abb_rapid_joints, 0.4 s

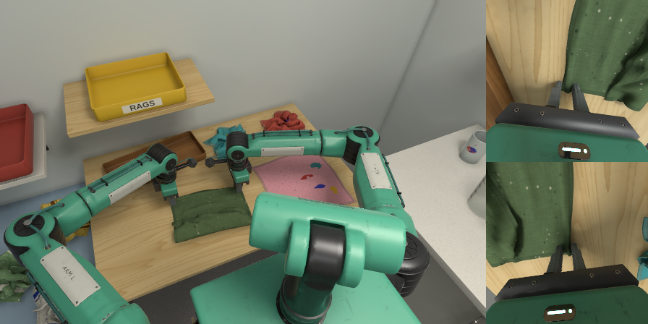R joints 82 31 -89 100 82 -88 -16, 579 -103 14, 1 0 -100, 100 -9 1, 19. L joints 89 31 -98 93 88 -82 -33, 617 125 13, 0 1 -100, -100 9 0, 22. Torso joints 626. Base. Camera -68 157 921, 61 -27 -74, -39 -92 1
T_ROB_R: MoveAbsJ [81.9,31.2,-88.7,99.5,82.2,-87.9,-16.3], vmax, fine, tool0;
T_ROB_R: g_MoveTo 18.7;
T_ROB_L: MoveAbsJ [89.3,30.8,-98.2,92.8,88.5,-81.7,-33.0], vmax, fine, tool0;
T_ROB_L: g_MoveTo 22.2;
Set_torso [626.4];
Set_base [0.0,0.0,0.0];

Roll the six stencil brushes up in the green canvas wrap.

T_ROB_R: MoveAbsJ [81.8,31.2,-88.8,99.8,82.2,-88.0,-16.0], vmax, fine, tool0;
T_ROB_R: g_MoveTo 12.7;
T_ROB_L: MoveAbsJ [89.2,31.1,-98.3,93.4,88.4,-81.6,-32.7], vmax, fine, tool0;
T_ROB_L: g_MoveTo 16.1;
